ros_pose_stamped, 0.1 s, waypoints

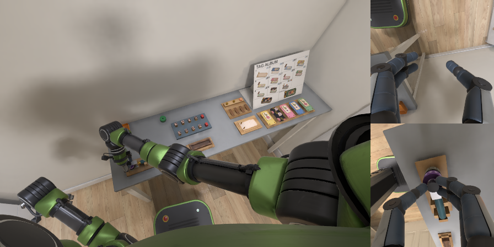R 416 217 90, 0 0 -100, 100 0 0, 15, tips 0 -17 145, 12 15 146, -12 15 147. L 293 501 132, 0 0 -100, 15 99 0, 51, tips 0 34 145, 12 -33 146, -12 -33 146. Base. Camera 99 -13 922, 50 -12 -86, -22 -97 0
right_pose: {position: {x: 0.4161, y: 0.2169, z: 0.0902}, orientation: {x: 0.706, y: 0.709, z: 0.000, w: 0.000}}
right_gripper: {position: 0.0149}
right_thumb: {thumb_x: 0.0000, thumb_y: -0.0170, thumb_z: 0.1451}
right_index: {index_x: 0.0115, index_y: 0.0147, index_z: 0.1465}
right_middle: {middle_x: -0.0115, middle_y: 0.0152, middle_z: 0.1465}
left_pose: {position: {x: 0.2931, y: 0.5014, z: 0.1317}, orientation: {x: 0.075, y: 0.997, z: -0.001, w: 0.000}}
left_gripper: {position: 0.0507}
left_thumb: {thumb_x: 0.0000, thumb_y: 0.0344, thumb_z: 0.1453}
left_index: {index_x: 0.0115, index_y: -0.0334, index_z: 0.1465}
left_middle: {middle_x: -0.0115, middle_y: -0.0334, middle_z: 0.1465}
base: {forward: 0.0000, left: 0.0000, turn_left: 0.000}

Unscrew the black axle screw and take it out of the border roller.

right_pose: {position: {x: 0.4160, y: 0.2167, z: 0.0905}, orientation: {x: 0.705, y: 0.710, z: 0.000, w: 0.001}}
right_gripper: {position: 0.0000}
right_thumb: {thumb_x: 0.0000, thumb_y: 0.0060, thumb_z: 0.1321}
right_index: {index_x: 0.0115, index_y: -0.0033, index_z: 0.1375}
right_middle: {middle_x: -0.0115, middle_y: -0.0037, middle_z: 0.1375}
left_pose: {position: {x: 0.2930, y: 0.5014, z: 0.1307}, orientation: {x: 0.077, y: 0.997, z: -0.003, w: -0.002}}
left_gripper: {position: 0.0504}
left_thumb: {thumb_x: 0.0000, thumb_y: 0.0345, thumb_z: 0.1455}
left_index: {index_x: 0.0115, index_y: -0.0332, index_z: 0.1466}
left_middle: {middle_x: -0.0115, middle_y: -0.0332, middle_z: 0.1466}
base: {forward: -0.0003, left: 0.0005, turn_left: 0.000}
